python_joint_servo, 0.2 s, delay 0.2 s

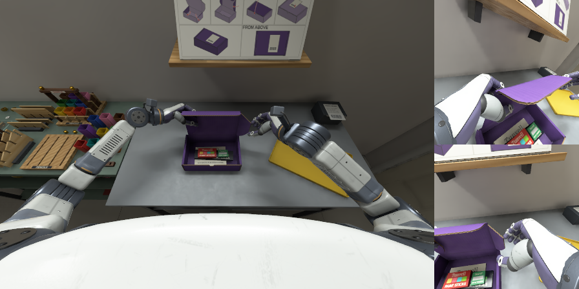R joints 17 47 -29 139 23 -74 92, 472 -139 993, 25 59 -77, 92 -38 1, 40, tips 15 19 124, 21 75 125, 4 74 126, -13 75 121, -27 77 109. L joints 27 43 -34 103 87 -44 25, 533 87 962, -19 -81 -56, -96 26 -5, 5, tips 15 -35 124, 21 -56 124, 3 -53 125, -12 -51 121, -28 -55 110. Torso joints 729. Base. Head 0 57. Camera 119 0 1427, 54 0 -84, 0 -100 0
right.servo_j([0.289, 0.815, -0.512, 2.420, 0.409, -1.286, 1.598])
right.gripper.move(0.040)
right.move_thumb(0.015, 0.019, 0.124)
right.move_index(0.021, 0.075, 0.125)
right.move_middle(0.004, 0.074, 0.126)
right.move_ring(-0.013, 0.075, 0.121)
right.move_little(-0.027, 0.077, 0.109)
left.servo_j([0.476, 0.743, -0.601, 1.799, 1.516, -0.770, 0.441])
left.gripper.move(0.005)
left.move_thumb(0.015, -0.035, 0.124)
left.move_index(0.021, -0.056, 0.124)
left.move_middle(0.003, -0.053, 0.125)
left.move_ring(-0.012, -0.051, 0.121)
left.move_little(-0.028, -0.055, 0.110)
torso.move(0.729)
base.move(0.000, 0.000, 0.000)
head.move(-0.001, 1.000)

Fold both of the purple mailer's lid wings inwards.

right.servo_j([0.272, 1.020, -0.470, 2.271, 0.785, -0.862, 1.255])
right.move_middle(0.004, 0.074, 0.125)
left.servo_j([0.477, 0.741, -0.602, 1.797, 1.516, -0.772, 0.440])
left.gripper.move(0.000)
left.move_thumb(0.017, -0.062, 0.111)
left.move_index(0.020, -0.043, 0.118)
left.move_middle(0.005, -0.043, 0.119)
left.move_ring(-0.012, -0.050, 0.120)
left.move_little(-0.027, -0.056, 0.110)
